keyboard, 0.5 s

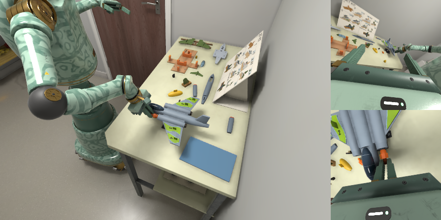R -83 664 560, 43 90 2, -40 21 -89, 9. L -271 412 1142, 71 12 -70, -63 -35 -70, 110. Base. Camera 1540, -1 75 66, 100 2 0

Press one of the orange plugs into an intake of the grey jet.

R> d9 f1 s4 x8
